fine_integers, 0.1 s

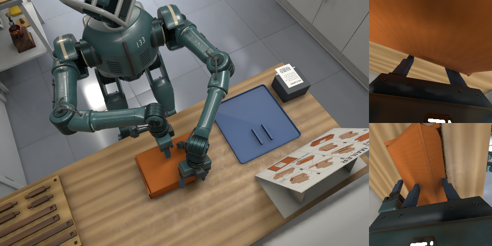R 502 12 142, 16 0 -99, -99 -6 -16, 56. L 634 72 61, 25 -19 -95, -5 98 -21, 80. Base. Camera 910 -34 1121, -44 14 -89, 36 93 -3
50181,1165,14218,-22060,20748,-1734,5563,63368,7153,6107,-1107,28773,-2975,7954,0,0,0

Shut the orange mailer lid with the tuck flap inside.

50374,1173,14014,-22073,20796,-1690,5521,63370,7140,6031,-1134,28780,-2981,7954,-7,3,2
